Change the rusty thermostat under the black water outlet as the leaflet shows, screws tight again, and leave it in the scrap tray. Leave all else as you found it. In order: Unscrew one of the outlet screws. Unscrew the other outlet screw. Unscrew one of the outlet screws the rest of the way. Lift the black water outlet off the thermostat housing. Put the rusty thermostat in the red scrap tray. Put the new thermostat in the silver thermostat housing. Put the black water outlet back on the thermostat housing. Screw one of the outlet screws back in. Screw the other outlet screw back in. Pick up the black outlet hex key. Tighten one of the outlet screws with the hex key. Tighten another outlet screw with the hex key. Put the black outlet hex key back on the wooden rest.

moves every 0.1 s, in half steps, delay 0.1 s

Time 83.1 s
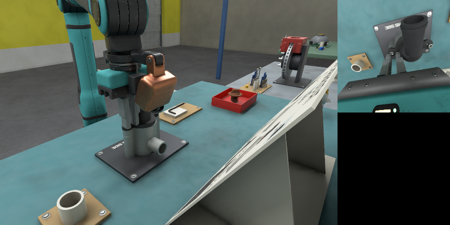C524 R479556358500600500565500576014

R469496522
R478496506
R491498487
R509498474
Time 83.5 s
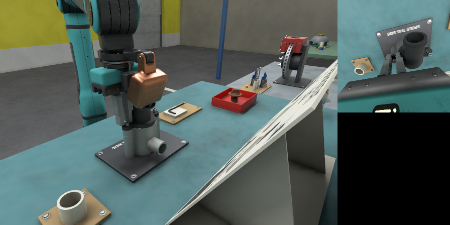C524 R475555361500600499565501576013

R523500472
R529498478
R525498489
R514498507
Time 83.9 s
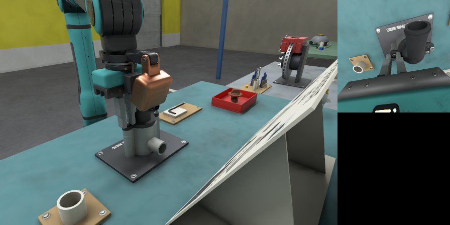C524 R478555358500600500565500576013

R500498521
R482498531
R469498532
R465496527
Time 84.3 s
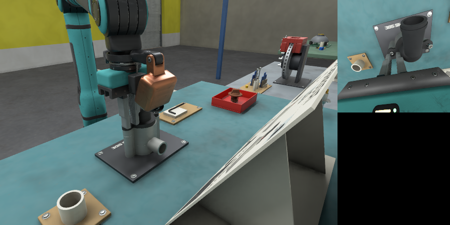C524 R479556358500600499565501576015

R472496511
R489498491
R506500474
R522500470
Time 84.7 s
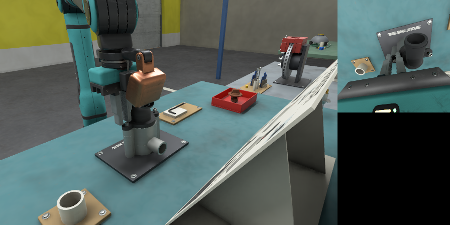C524 R474555361500600499565500576013

R532500473
R528500484
R520498502
R501496520
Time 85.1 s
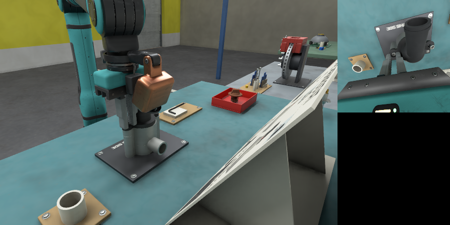C524 R478556357500600501565500576013

R485496532
R471496530
R467498526
R474498512
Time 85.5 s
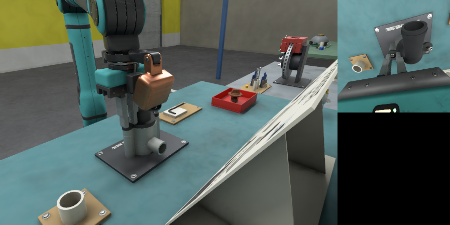C524 R477555359500600499565501576014

R485498495
R504498478
R519498470
R529498475
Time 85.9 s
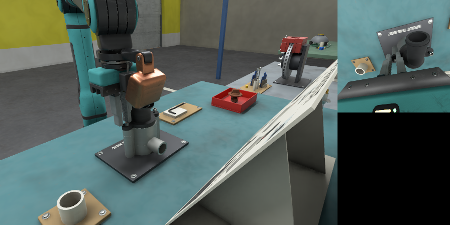C524 R475555360500600500565500576015

R530500482
R522500489
hold
hold
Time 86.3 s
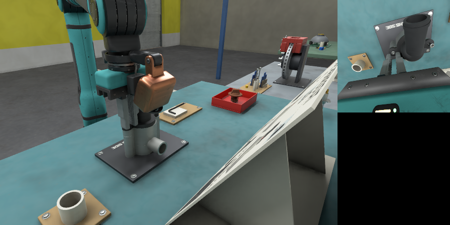C524 R479556357500600500565500576013

R500496503
hold
hold
hold
R500498500
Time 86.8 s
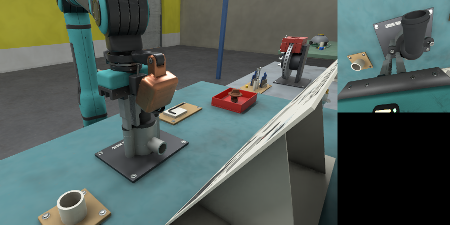C524 R480555357500600500565500576013

hold
hold
R506496495
R516492491
R538488486
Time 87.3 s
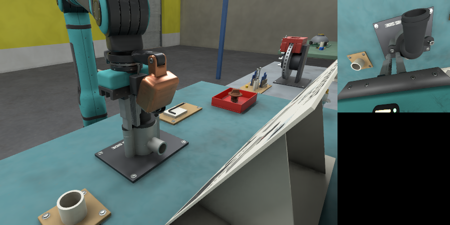C524 R480555356500600500565500576013

R557486493
R572488519
R578492554
R572496580
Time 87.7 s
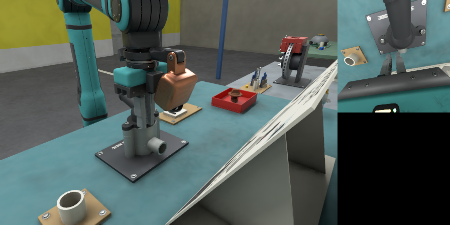C524 R490554356500600500565500576013

R557498588
R524504580
R495508565502500499500
R478506545
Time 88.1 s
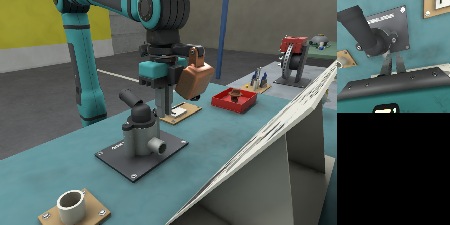C524 R498554369499600499565501576013

R478504530
R486502515
hold
hold
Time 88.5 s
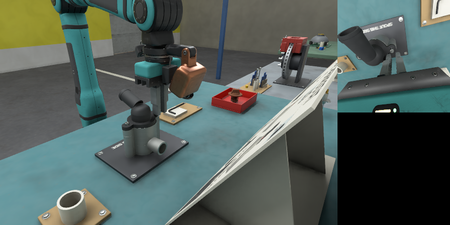C524 R495555374500600500565500576013

hold
R495498504
R494498508
R493498517
R493498522
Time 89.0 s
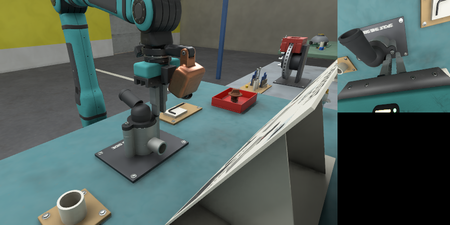C524 R495555374500600500565500576013

R484498527
R474498531
R470498526
R472498514
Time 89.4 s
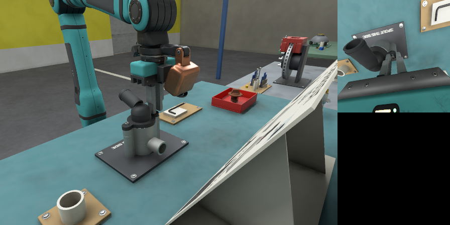C524 R492555377500600499565501576014

R488498495
R500498479
R518498472
R527498474
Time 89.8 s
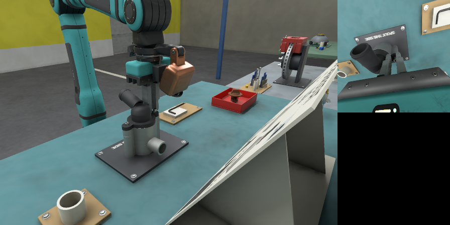C524 R490555377500600500565500576014

R528498484
R521498497
R506498516
R491498529
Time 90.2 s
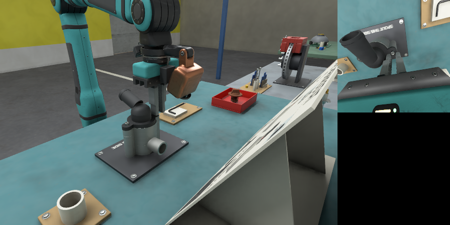C524 R494555375500600500565500576013

R474498531
R468498527
R472498514
R482498497
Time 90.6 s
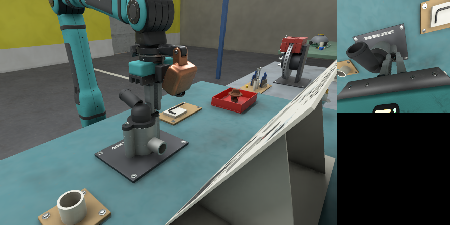C524 R490555378500600499565501576013

R500498482
R516498473
R527498474
R528500481
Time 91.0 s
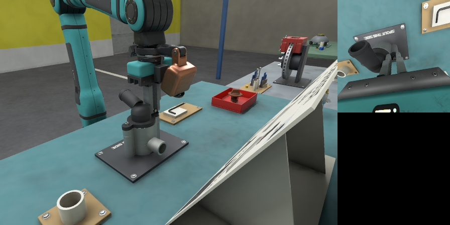C524 R491555376500600500565500576014

R520500496
R509498513
R492498528
R478496532
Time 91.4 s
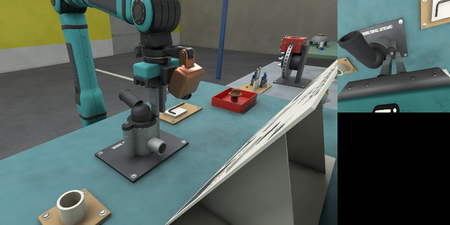C524 R494556375500600500565500576013

R470496529
R470496518
R482498500
R496498483
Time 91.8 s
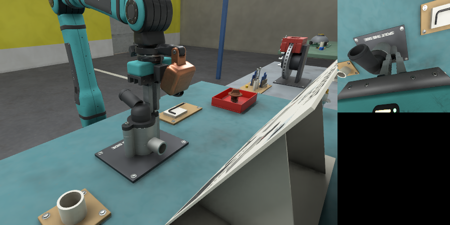C524 R490555379500600499565500576013

R513498473
R526498472
R528498481
R523498493
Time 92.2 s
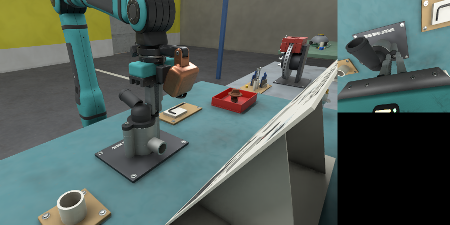C524 R492555375500600501565500576014

R509498511
R494498526
R479498531
R470498529
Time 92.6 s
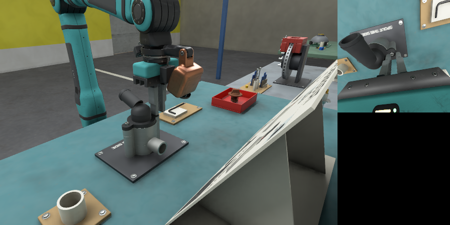C524 R493555376500600500565500576014

R472498519
R477498504
R494498487
R509498474
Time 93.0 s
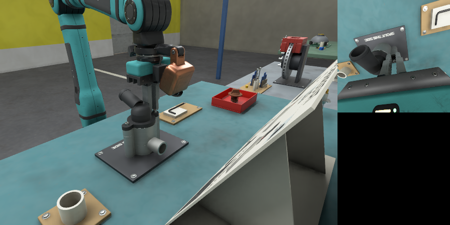C524 R489555378500600500565500576013

R525498473
R530498477
R525498492
R512498508
